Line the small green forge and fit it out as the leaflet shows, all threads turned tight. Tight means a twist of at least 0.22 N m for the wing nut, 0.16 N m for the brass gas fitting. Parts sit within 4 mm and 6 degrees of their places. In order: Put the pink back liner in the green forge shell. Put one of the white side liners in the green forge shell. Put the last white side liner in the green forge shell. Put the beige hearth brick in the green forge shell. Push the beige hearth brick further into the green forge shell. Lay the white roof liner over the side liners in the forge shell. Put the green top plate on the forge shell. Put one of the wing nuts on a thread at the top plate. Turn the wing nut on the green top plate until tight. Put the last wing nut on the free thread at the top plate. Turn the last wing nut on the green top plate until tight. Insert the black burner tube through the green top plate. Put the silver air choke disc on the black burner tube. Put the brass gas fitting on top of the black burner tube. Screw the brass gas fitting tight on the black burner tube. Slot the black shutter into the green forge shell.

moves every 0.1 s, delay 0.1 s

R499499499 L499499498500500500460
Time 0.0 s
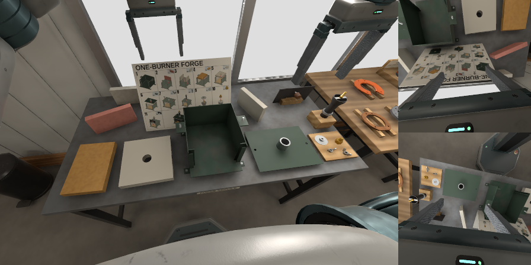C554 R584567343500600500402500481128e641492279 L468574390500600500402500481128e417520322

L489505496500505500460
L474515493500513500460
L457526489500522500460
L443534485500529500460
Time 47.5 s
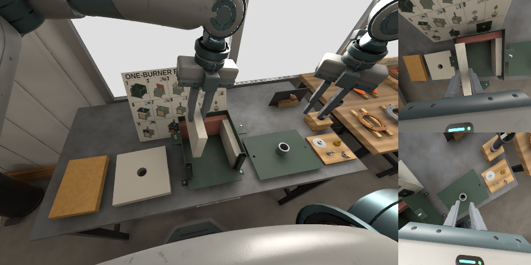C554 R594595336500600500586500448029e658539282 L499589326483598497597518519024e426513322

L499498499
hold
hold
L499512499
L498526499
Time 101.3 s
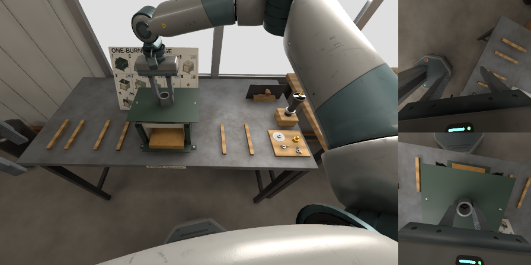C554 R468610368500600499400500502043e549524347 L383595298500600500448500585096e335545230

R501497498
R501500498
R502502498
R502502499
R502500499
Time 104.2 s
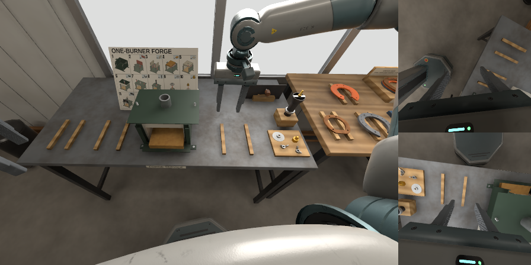C554 R535610352500600500400500505062e618523330 L383595298500600500448500585096e335545230

R572534482500501500500
R572535482500501499500
R571536482500502499500e552531453
R571536482e551535447
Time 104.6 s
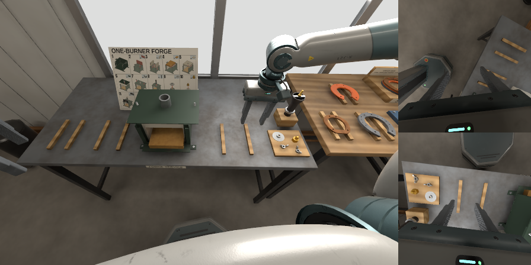C554 R559622347499600500400499506062e639534315 L383595298500600500448500585096e335545231

R570534482e547538443
R569531483500501499500
R562526484
R553521487
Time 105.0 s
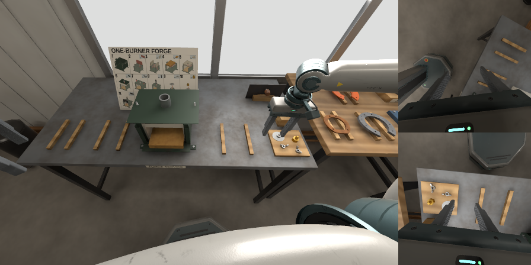C554 R583633341499600500400499508062e654546294 L383594298500600500448500585096e335545231

R538514490
R521507494
R508502497
hold
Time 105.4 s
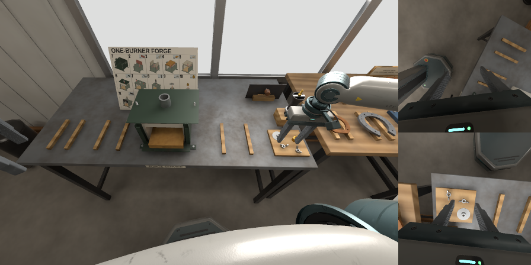C554 R595638338499600500400499508062e658550285 L383594299500600500448500585096e334545231

hold
hold
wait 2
R499499500
R498500500
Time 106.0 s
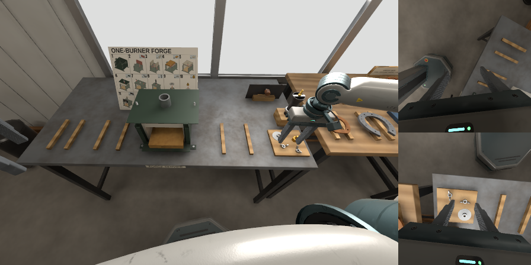C554 R595638338500600500400500508062e659549286 L383594299500600500448500585096e335545231

hold
hold
hold
R500510500501499500487
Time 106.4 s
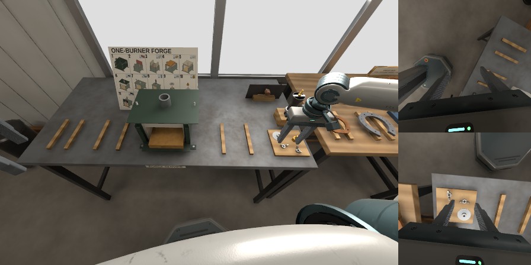C554 R595638338500600500400500508062e658549286 L383594299500600500448500585096e335545231

R500520501501498500500
R500526501
R500525501
R500517500500499500500
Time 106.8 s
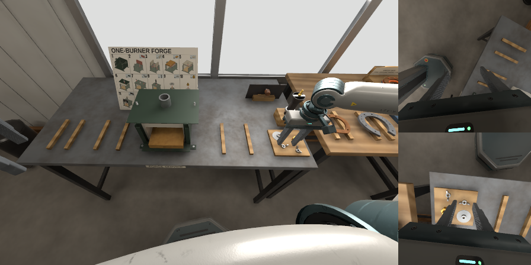C554 R595645339500600500400500506049e657550288 L383594299500600500448500585096e335545231

hold
hold
hold
hold
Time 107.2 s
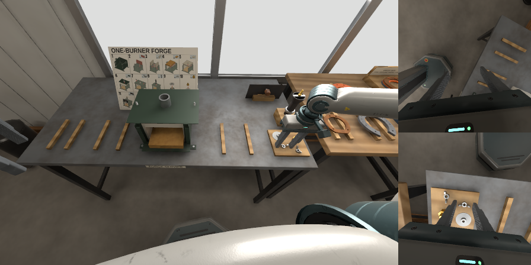C554 R594648339500600500400500506049e657551289 L383594299500600500448500585096e335545231

R500499499500500500460
R500499499500500500460
R500499499500500500463
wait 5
R500495500
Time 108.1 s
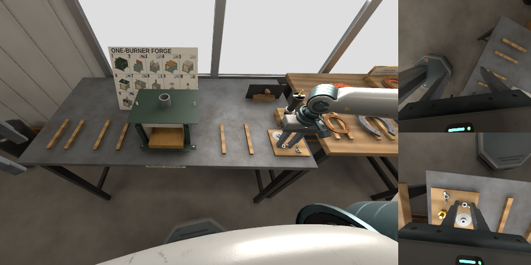C554 R594648339500600500400500506036e657551289 L383594299500600500448500585096e335545231

R498489500
R484480503500499500500
R467473506500498500500
R449466509500496500500
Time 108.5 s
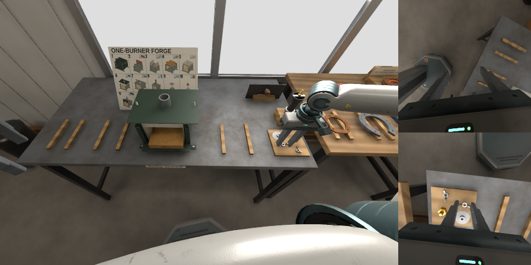C554 R590643340500600500400500505036e655549292 L383594299500600500448500585096e334545231

R437461512500495500500
R431459512500494500500
R428459512500494501500
R428460512500495501500
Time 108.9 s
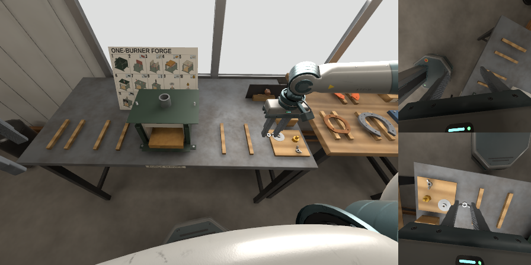C554 R568630344501600500400501499036e644542311 L383594298500600500448500585096e335545231

R427461513500495501500e445471554
R427462513500495500500e438470552
R426464513500495500500e436469547
R425465513500495501500
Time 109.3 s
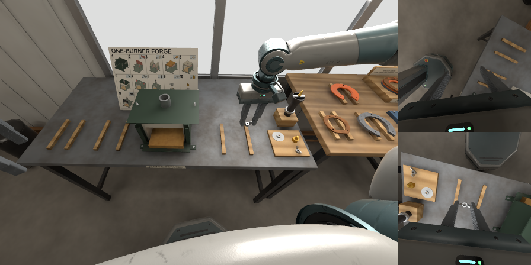C554 R543617349501600500400501493036e624532329 L383595298500600500448500585096e335545231

R424466514500494501500
R424468514500494501500
R424470514500494501500e428480528
R423472514501495501500e427481523
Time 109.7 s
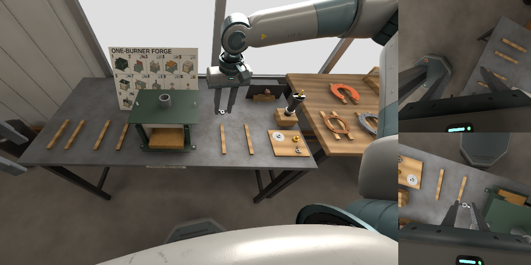C554 R518607354500600500401500486036e600525341 L383595298500600500448500585096e335545231

R423474514501495501500e425484519
R422476514501495501500e422490516
R421479514500495501500e422494512
R421483515501495501500e420498508
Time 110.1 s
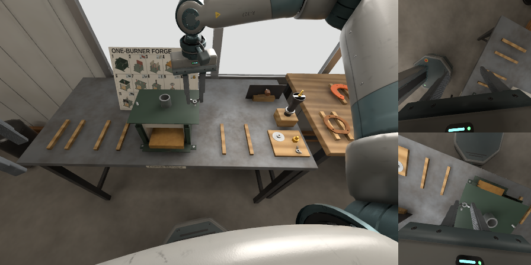C554 R491598359500600500402500480036e574520346 L383595298500600500448500585096e335545231

R420487515501494501500e418502504
R420492515501494501500e417507500
R420496515501494501500e416510495
R423503515501495501500
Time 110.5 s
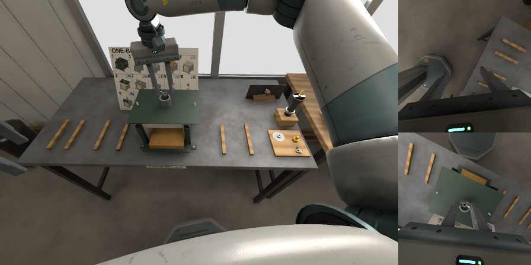C554 R463595365500600499404500474036e546521347 L383595298500600500448500585096e335545231

R428509515501495501500
R440513512501496501500
R453514510502497501500
R472509506502498501500
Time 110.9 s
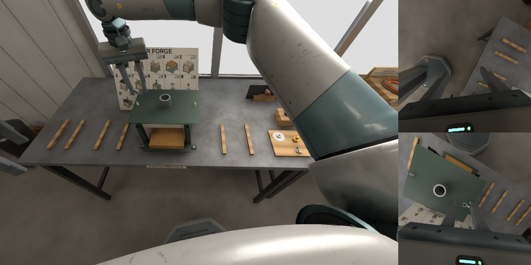C554 R441599369500600499405500469036e523527342 L383595298500600500448500585096e336545231

R488505503
hold
hold
hold
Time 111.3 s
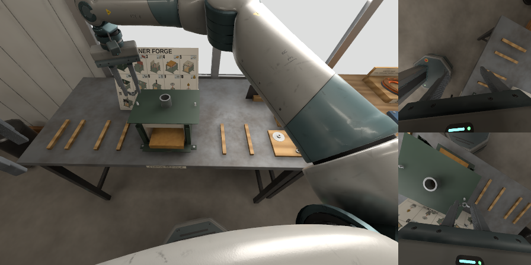C554 R438600370500600500405500468036e519529341 L384595298500600500448500585096e335545231

hold
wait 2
R502499500
hold
hold
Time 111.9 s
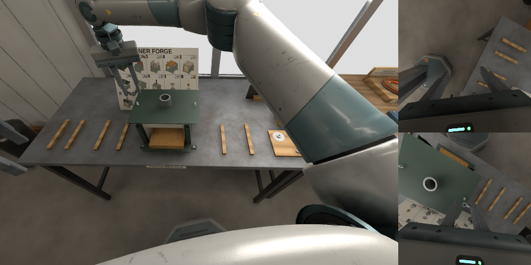C554 R438600370500600500405500468036e519529341 L383595298500600500448500585096e335545231

R502499499
hold
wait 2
R502505498
R502512497
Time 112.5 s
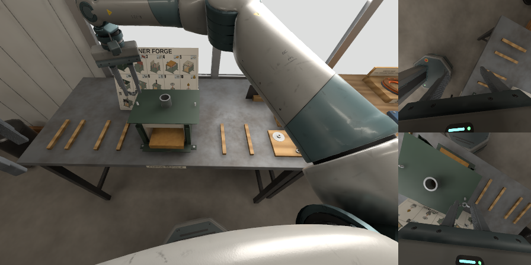C554 R438600370500600500405500468036e519529342 L383595298500600500448500585096e335545231

R502518496
R502519496
R502516497
R502511498
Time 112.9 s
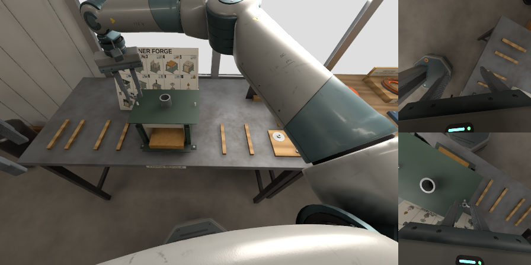C554 R438606369500600500405500468036e520532342 L383595298500600500448500585096e335545231

R501507498
R501506499
hold
R501502499
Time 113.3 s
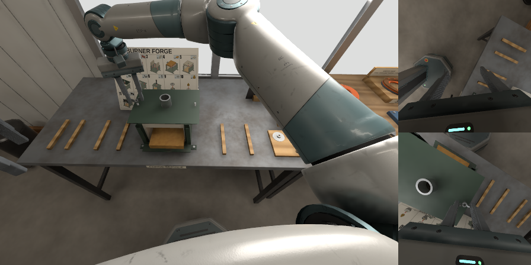C554 R438609369499600500405500468036e520534343 L383595298500600500448500585096e335545231

hold
hold
hold
R502501499
R502503499500503499500
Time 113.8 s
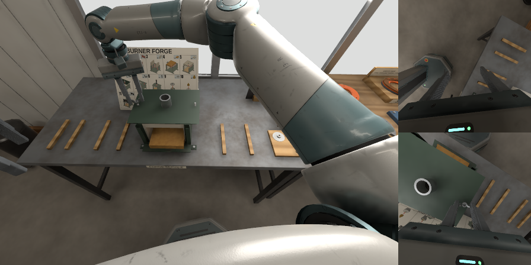C554 R438610369500600500405500468036e520534343 L383595298500600500448500585096e335545231

R502503499500515499500
R502502499500529500500
R502500499500539500500
R502499499500543500500e496496497
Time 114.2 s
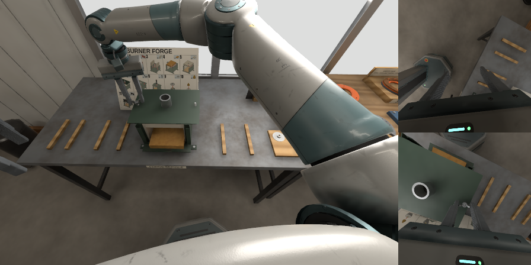C554 R438611369500600500401500488036e519534343 L384595298500600500448500585096e336545231

R502499499500544500500
R502499499500542500500
R502499499500530500500
hold
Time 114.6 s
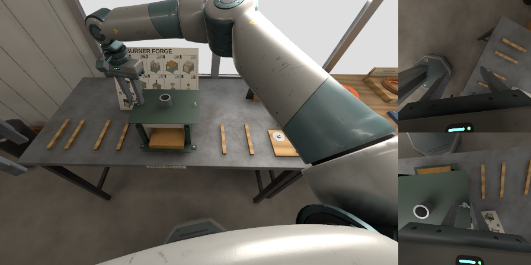C554 R438611369500600500407500536036e519532342 L384595298500600500448500585096e336545231

R502499499500506500500
hold
hold
hold
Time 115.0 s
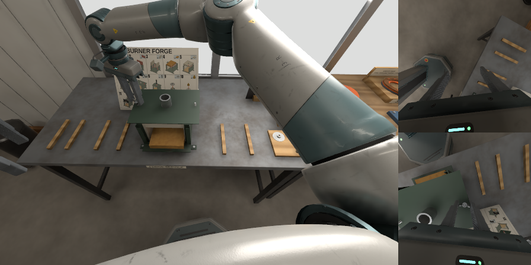C554 R438611369500600500411500545036e519532342 L384595298500600500448500585096e336545231

R502498499500500500510
R502496501
R505496508
R510497514
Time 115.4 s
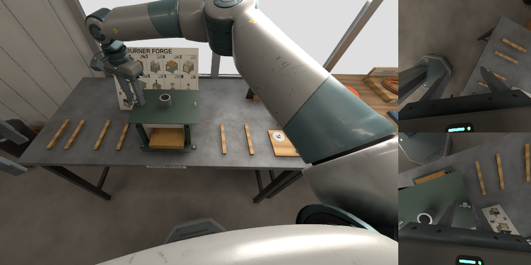C554 R438610370500600500411500545046e519532342 L384595298500600500448500585096e335545231

R522499510
R532499501
R532498489e533489509
R524498479e525489506
